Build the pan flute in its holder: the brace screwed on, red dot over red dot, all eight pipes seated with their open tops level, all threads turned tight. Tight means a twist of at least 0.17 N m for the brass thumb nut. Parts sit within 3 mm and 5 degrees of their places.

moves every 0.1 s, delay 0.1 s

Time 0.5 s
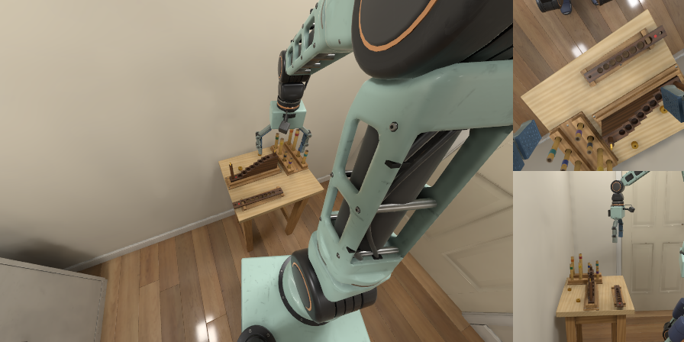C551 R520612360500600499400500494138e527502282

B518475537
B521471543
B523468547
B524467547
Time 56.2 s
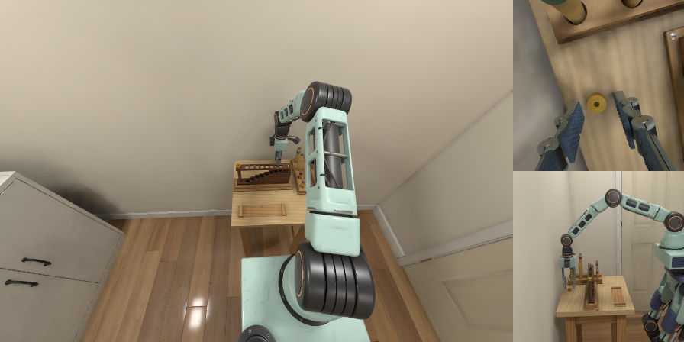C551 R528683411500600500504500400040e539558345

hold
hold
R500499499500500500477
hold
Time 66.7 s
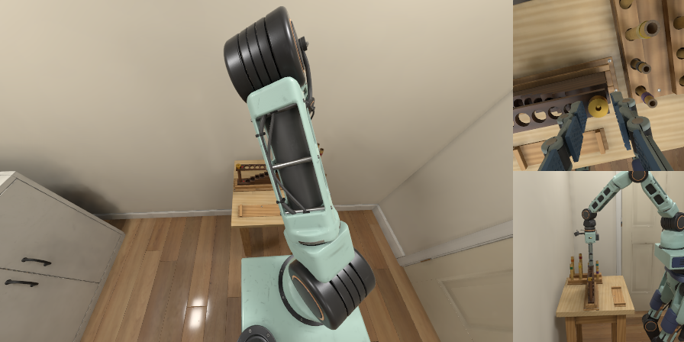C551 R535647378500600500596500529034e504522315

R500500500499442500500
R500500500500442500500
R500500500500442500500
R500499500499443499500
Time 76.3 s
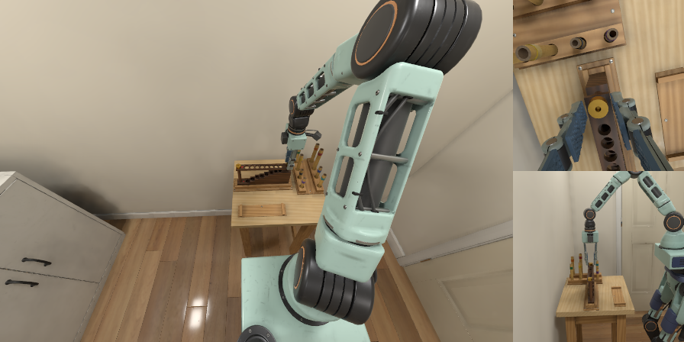C551 R535647377501600500530500405034e546518313

R500500500499443500500
R500500500500442500500
R500500500500444500500
R500500500500451500500
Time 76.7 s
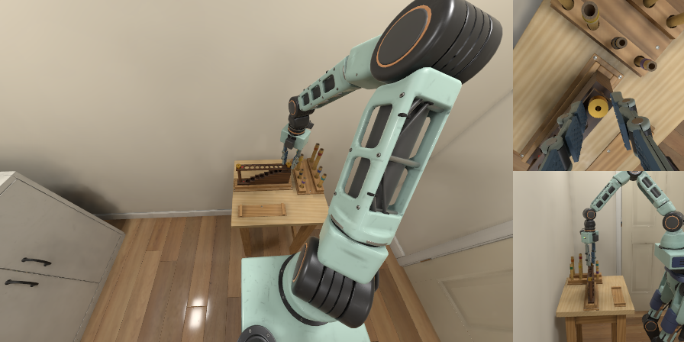C551 R535646378500600500592500462034e555520313

R500500500500462500481
R500500500500478500500
hold
hold
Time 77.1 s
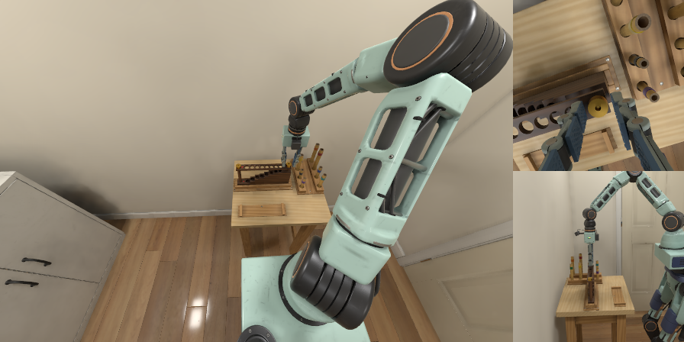C551 R535647378500600500600500498034e558521313

hold
hold
hold
hold
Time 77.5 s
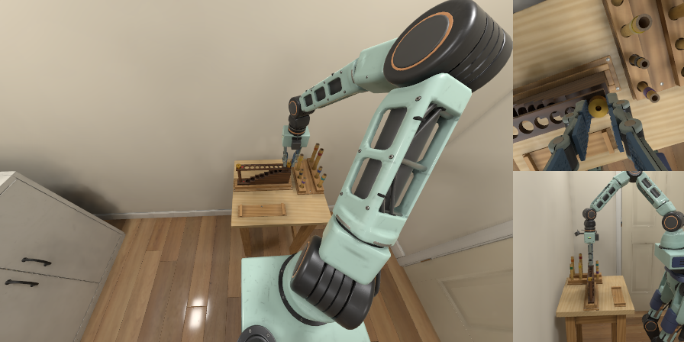C551 R535647378500600500600500497022e558521313

R500500500500504500500
R500500500500524500490
R500500500500546500500
R500500500500556500500
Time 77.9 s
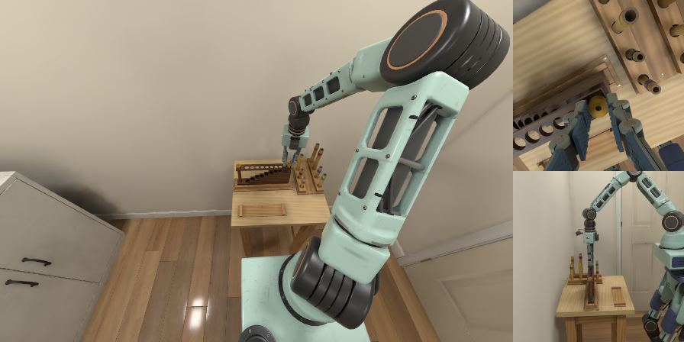C551 R535647378500600500592500462022e555520314

R500500500500558500500
R500500500500557500500
R500500500501558500500
R500500500501557500500
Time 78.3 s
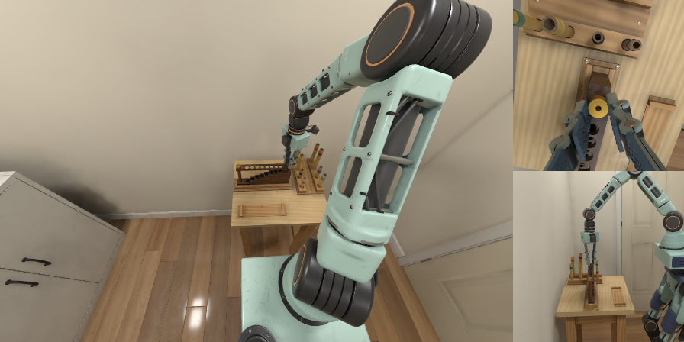C551 R535647378500600500530500405022e546518314

R500500500501558500500
R500500500500559500500
R500500500500557500500
R500500500501558500500
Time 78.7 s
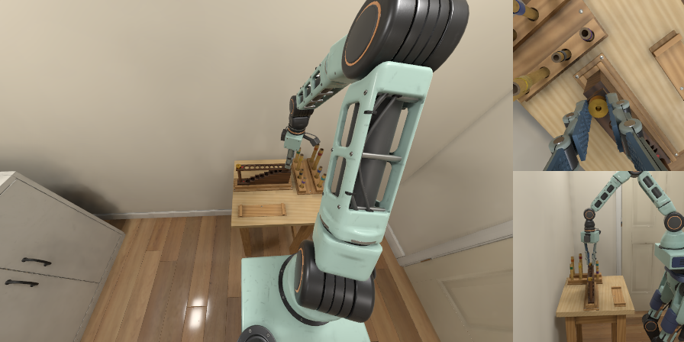C551 R535647378500600500445500416022e539517314

R500500500501558500500
R500500500501558500500
R500500500500557500500
R500500500500557500500
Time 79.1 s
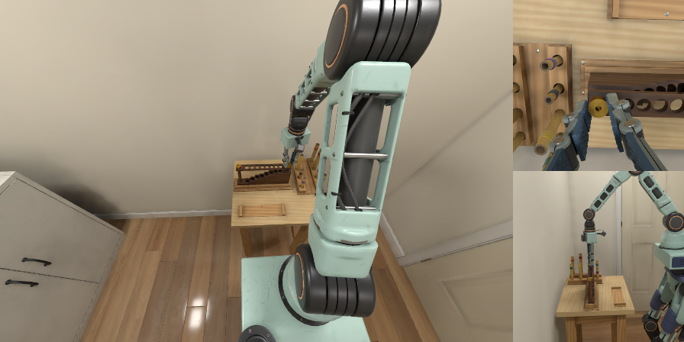C551 R535647378500600500401500488022e532517314

R500500500500558500500
R500500500501559500500
R500500500501558500500
R500500499501558500500
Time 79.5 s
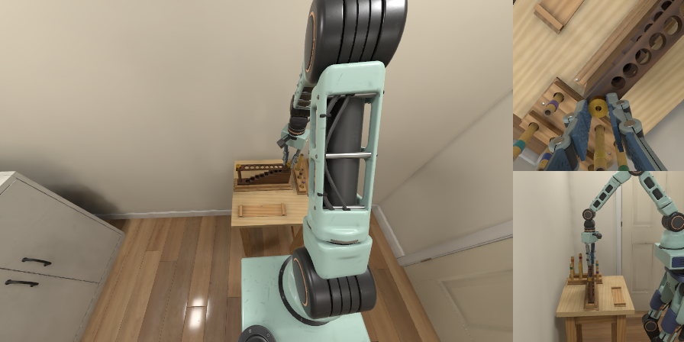C551 R535647378500600500428500569022e524517315

R500500500501558500500
R500500500501558500500
R500500500501558500500
R500500500501557500500
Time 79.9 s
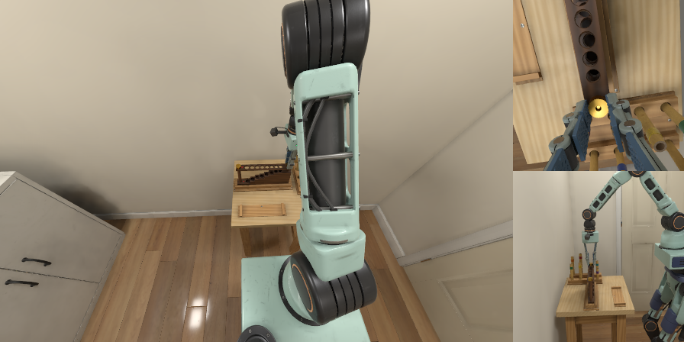C551 R535647377500600500507500600022e516519315

R500500500501558500500
R500500500501559500500
R500500500501558500500
R500500500501558500500
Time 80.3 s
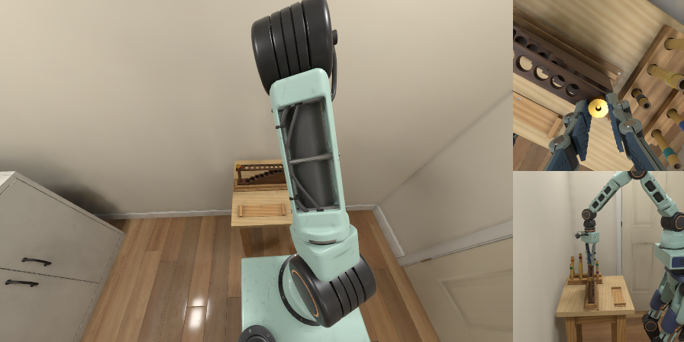C551 R535647377499600500582500557022e508521315

R500500500501556500500
R500500500500549499500
R500500500500538499500
R500500500500522499500
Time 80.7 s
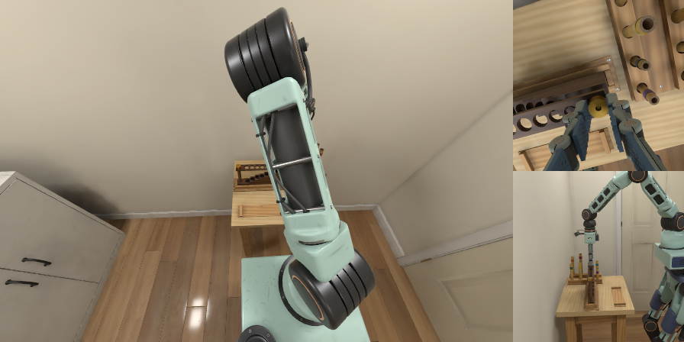C551 R535647378500600500599500488022e501525316

hold
hold
hold
R500500500500500500511
hold
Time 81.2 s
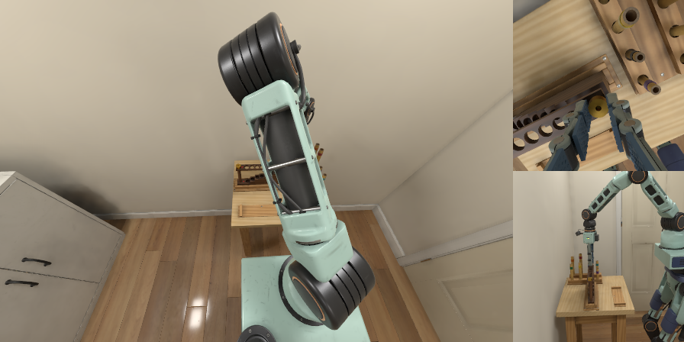C551 R535647378500600500598500482022e500525316

hold
hold
R500500500500487500500
R500500500500463500500
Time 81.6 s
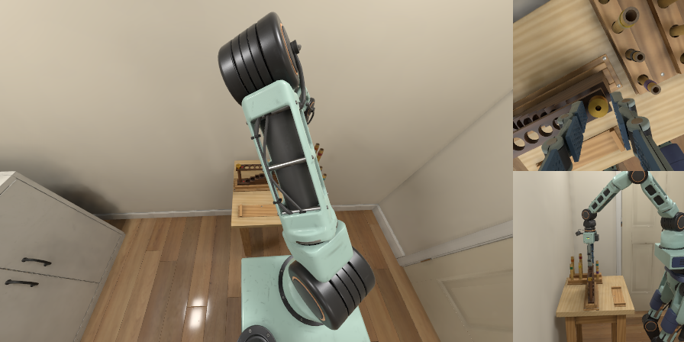C551 R535647378500600500599500484033e501525316

R501500500499447499500
R501500500499443499500
R500500500499442500500
R500499500500443500500
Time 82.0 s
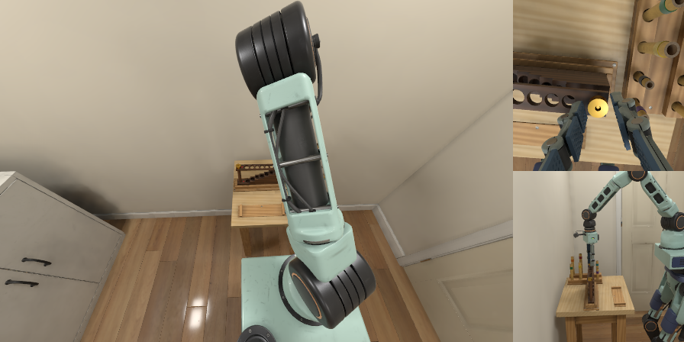C551 R535647378500600500582500558033e509521316

R500500500500442500500
R500500500499442500500
R500500500499443500500
R500499500500443500500
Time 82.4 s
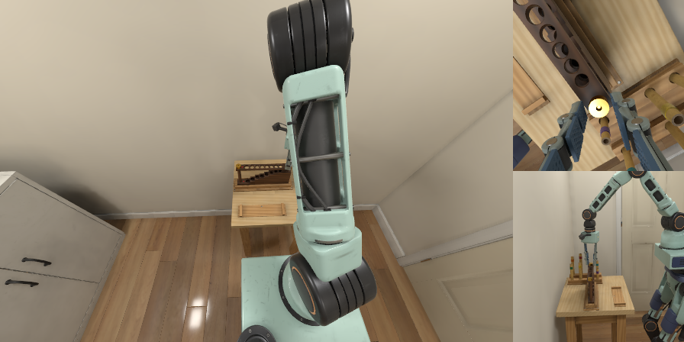C551 R535647378500600500507500600033e518518315

R500500499500443500500
R500500500499443500500
R500500500499442499500
R500500500500442500500
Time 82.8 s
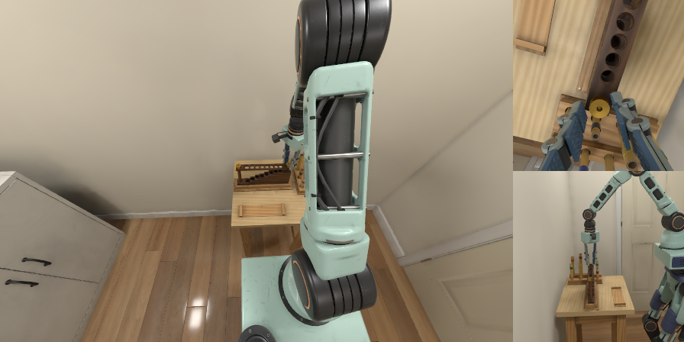C551 R535647378500600500428500569033e525517314

R500500500499442500500
R501500500499443500500
R500500500500442500500
R500500500500442500500
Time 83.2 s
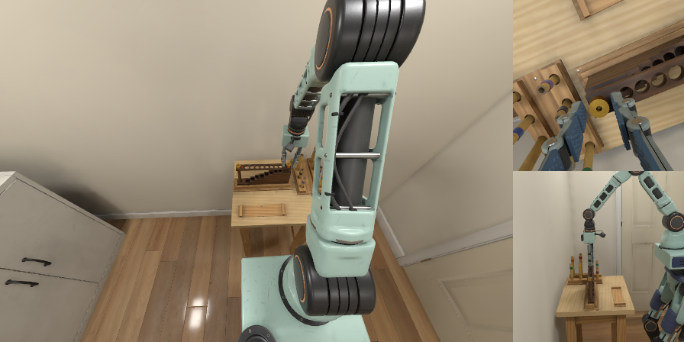C551 R535647378500600500401500489033e533516314

R500500500500442499500
R499500500499442499500e512501500
R500500500499442500500
R500500500499442500500
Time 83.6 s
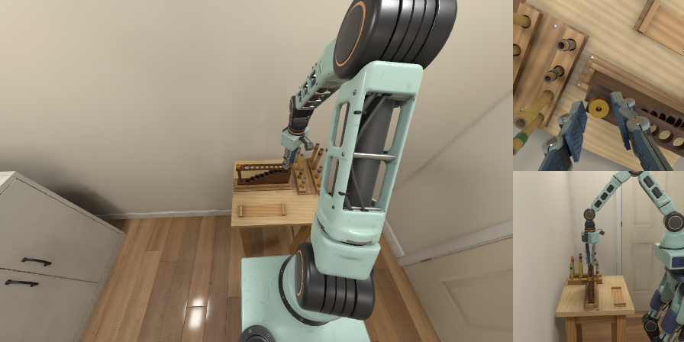C551 R535647378500600500445500417033e539517314

R500500500500442500500
R499500500500442500500
R500500500500442500500
R501500500500443500500
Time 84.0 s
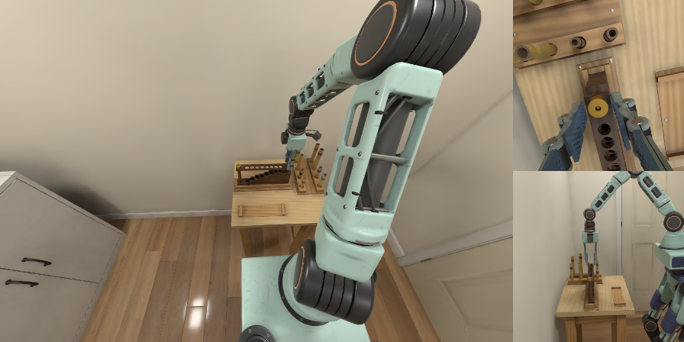C551 R535647378500600500530500405033e547518314

R500501500500442499500
R500501499500442499500
R500500500499447500500
R500500500499455500500
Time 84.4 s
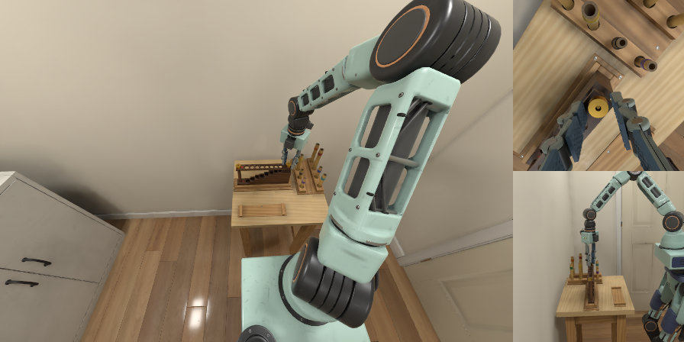C551 R535647377500600500592500462033e555520314

R500500500500470500481
R500500500500487500500
R500500500
hold
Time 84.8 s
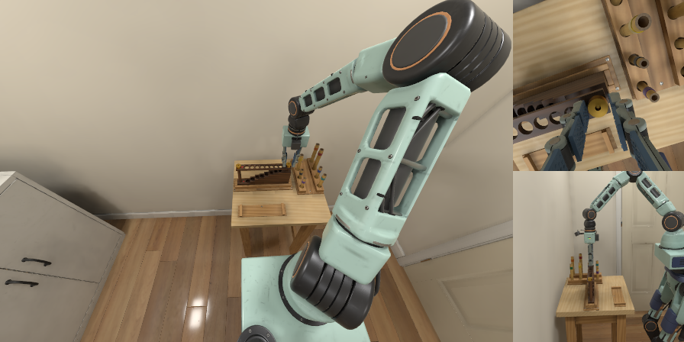C551 R535647378500600500600500498023e558522314

hold
hold
R500500500500513500500
R500500500501535500500
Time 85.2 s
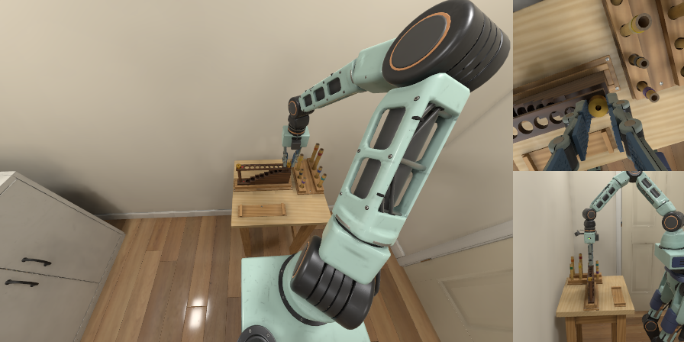C551 R535647378500600500600500495022e557521314

R500500500501549500500
R500500500500553501500
R500500500500556501500
R500500500500556500500
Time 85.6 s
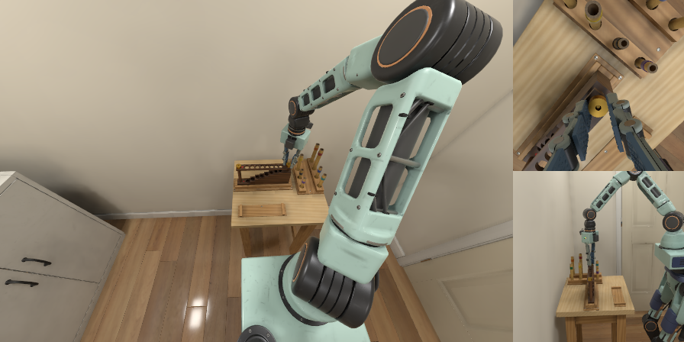C551 R535647377500600500571500430022e550519314

R500500500500555500500
R500500500500554500500
R501500500500554500500
R501500500500555500500
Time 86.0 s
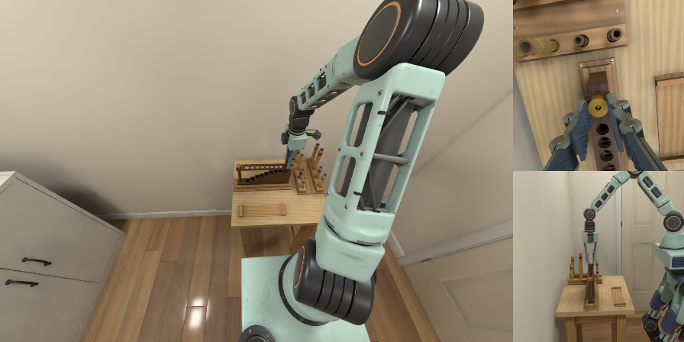C551 R535647378500600500495500400022e543517314

R500500500500556500500
R500500500500554500500
R500500499500554500500
R500500499500554500500
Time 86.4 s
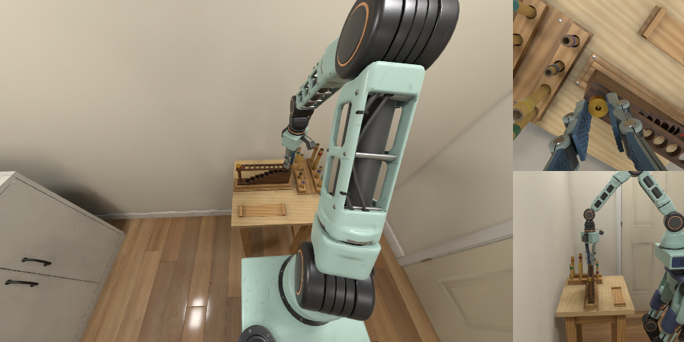C551 R535647378500600500423500437022e536517314

R500500499500555500500
R500500500500555500500
R500500500500554500500
R500500500500555500500
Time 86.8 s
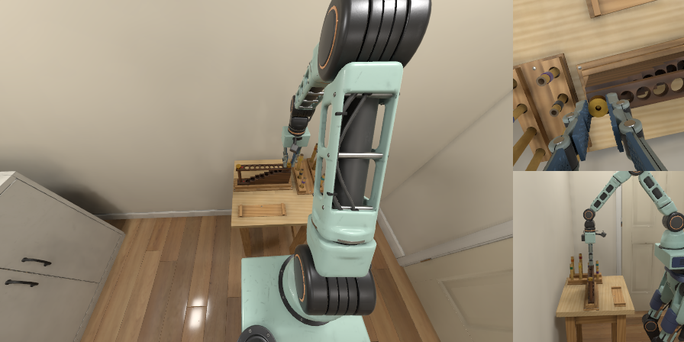C551 R535647378500600500401500515022e529517314

R500500500501555500500
R499500500501555500500
R499500500500555500500
R500500500500555500500
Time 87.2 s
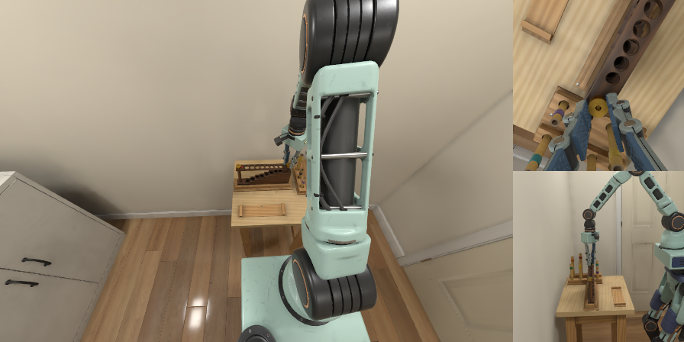C551 R535647378500600500445500583022e521518315

R500500500500555500500
R500500500501555500500
R500500500501554500500
R500500500501554500500
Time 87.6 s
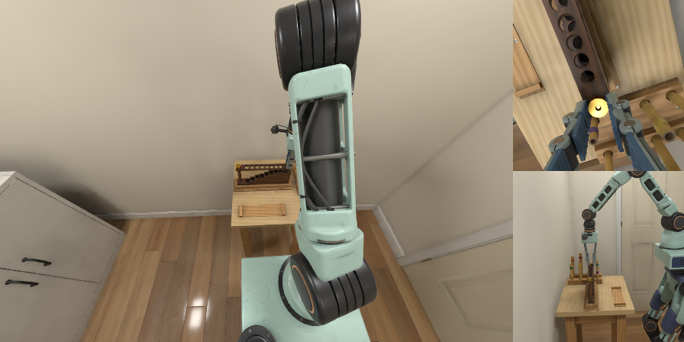C551 R535647378500600500525500597022e514519315

R500500500501550500500
R500500500501541500500
R500500500500530500500
R500500500500523500500
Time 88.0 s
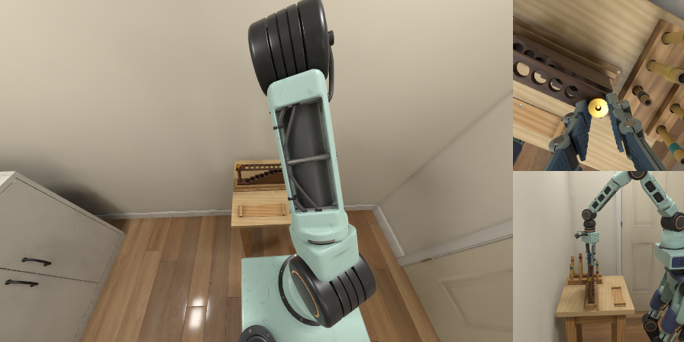C551 R535647378500600500581500559022e508522316

R500500500500517499500
R500500500500514499500
R500500500500512500500
R500500500501510500500
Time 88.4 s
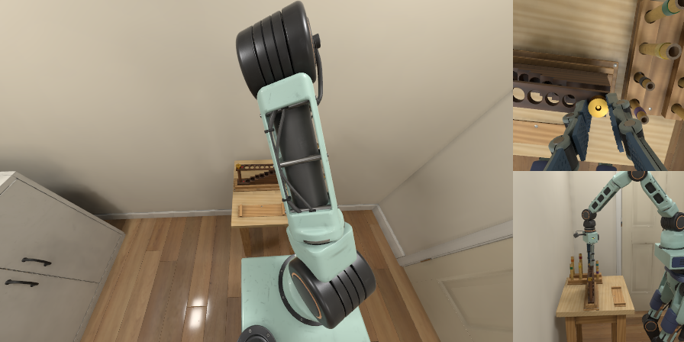C551 R535647378500600500593500537022e505523316

R500500500500509500500
R500500500500506500500
R500500500500504500500
R500500500500504500500
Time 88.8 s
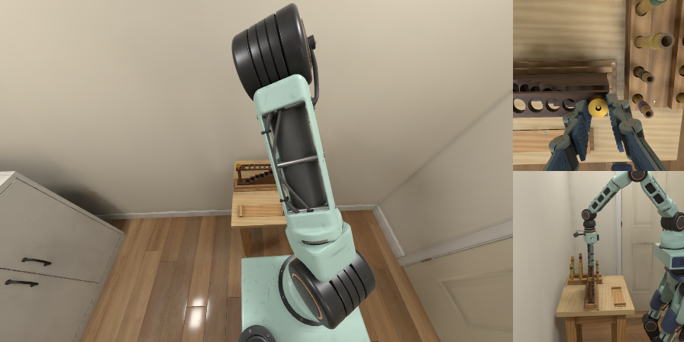C551 R535647378500600500596500527022e504523316

R500500500500504500500
R500500500500499500500
hold
hold
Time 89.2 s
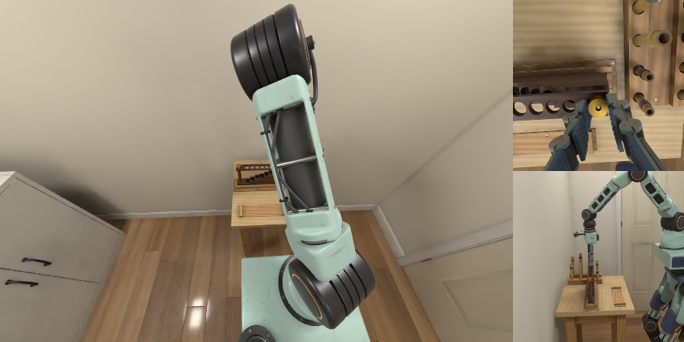C551 R535647378500600500597500525022e504523316

hold
hold
R500500500500501500500
R500500500500503500500
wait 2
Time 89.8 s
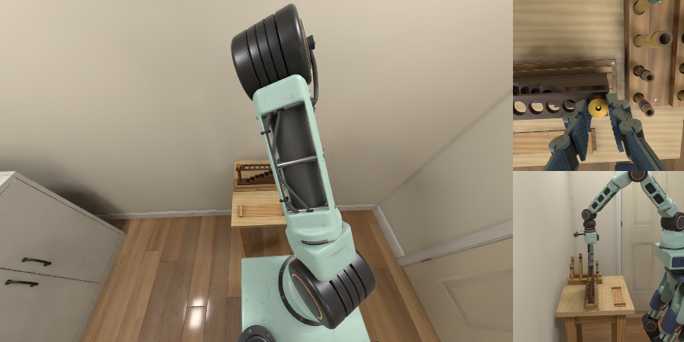C551 R535647378500600500597500523022e504523316

R500500500500501500517
hold
hold
hold
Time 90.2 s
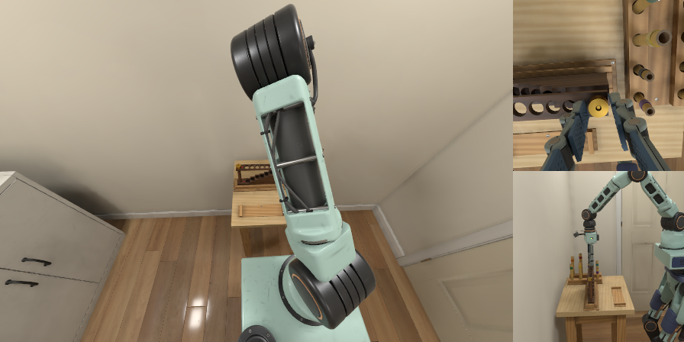C551 R535647378500600500597500523039e504523316

hold
hold
R500490500500496500494
R501481500500490500500
R506477502500474500500
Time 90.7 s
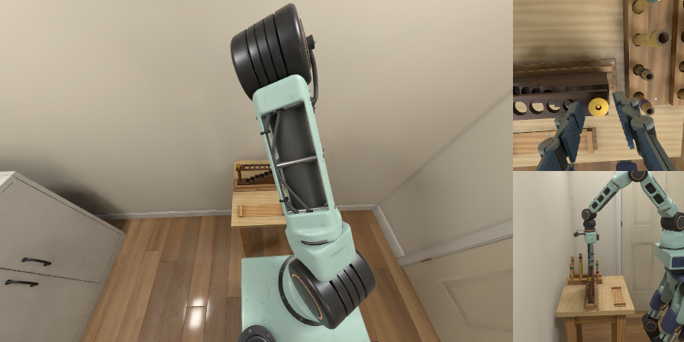C551 R535645378500600500596500527034e505521314

R511479505500458500500
R515483508499450500500
R517489508499449499500
R517493508500448499500
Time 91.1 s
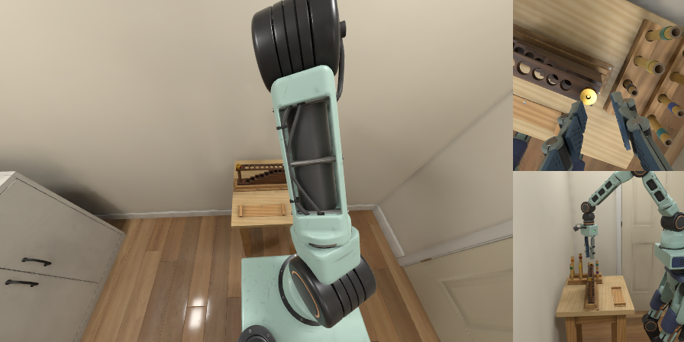C551 R540636380500600500562500578033e514517313

R517495508500447500500
R517497507499447500500
R516498507499448500500
R515499507500448500500
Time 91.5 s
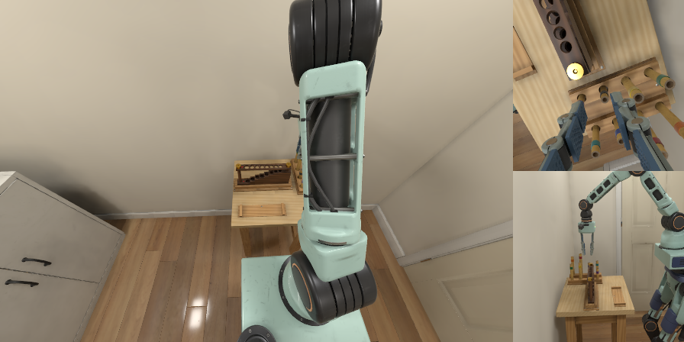C551 R547634383500600500488500599033e524517314

R515500507500448500500
R515500507500448500500
R515501507500448500500
R515501507500448499500
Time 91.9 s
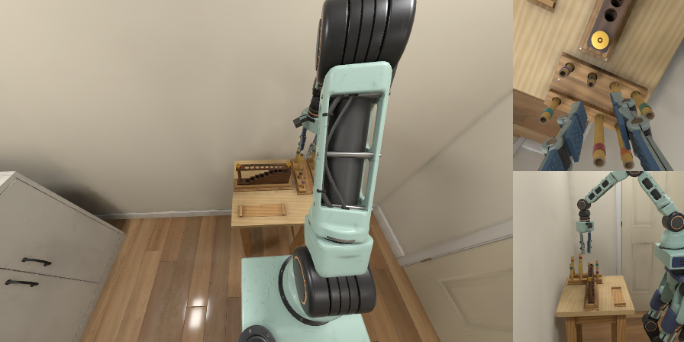C551 R554634386500600500421500561033e533518316

R515501507500448499500
R515502507499448500500
R516502507499447500500
R516502508500447499500
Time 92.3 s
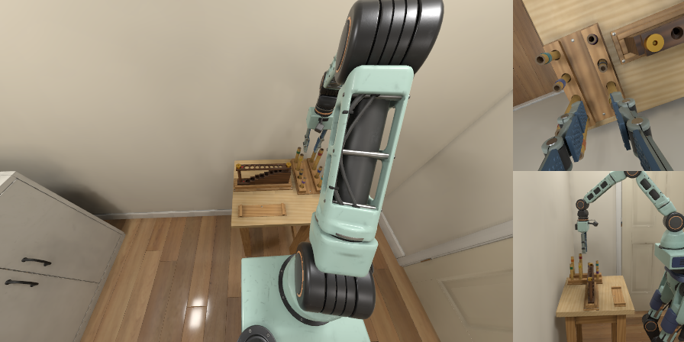C551 R561635390500600500401500487033e542520318

R516502507500448499500
R517503507500449500500
R519504509500448500500
R520505509500450500500
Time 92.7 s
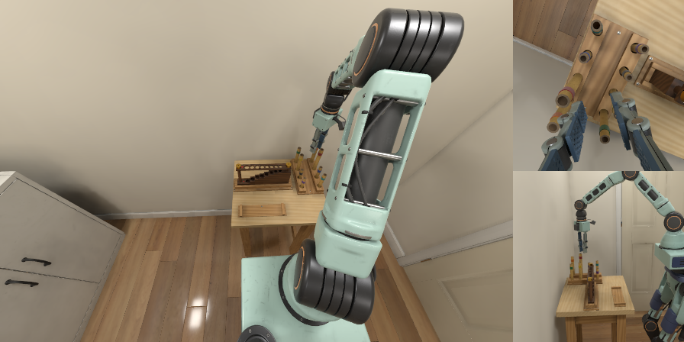C551 R568636393500600500440500420033e552524319

R519504509499455499500
R517504508500465499500
R513503506500476500500
R507502503500488500500
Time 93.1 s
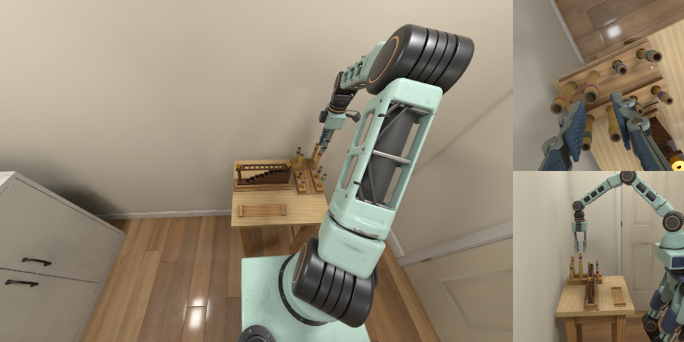C551 R576638397500600500496500400033e559528321

hold
hold
hold
R499507501
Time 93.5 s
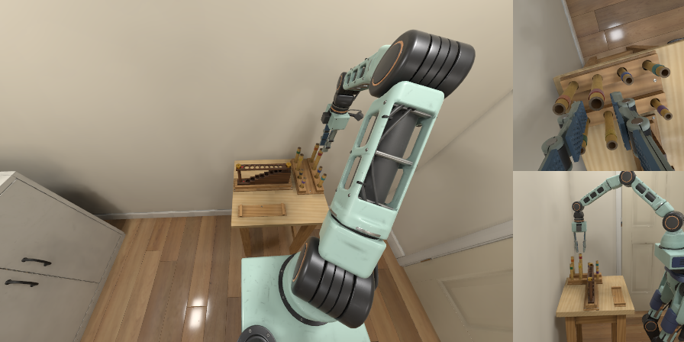C551 R577638397500600500503500400033e560529321

R498514502
R499516502
R500514501
R500508500
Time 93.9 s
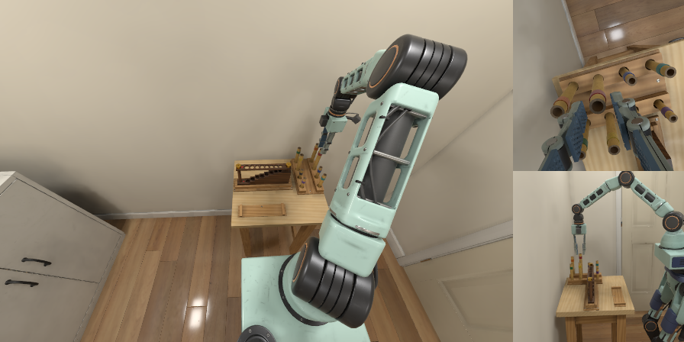C551 R576643398500600500502500400033e560531323

hold
R500500500
R500500500500500500477
hold
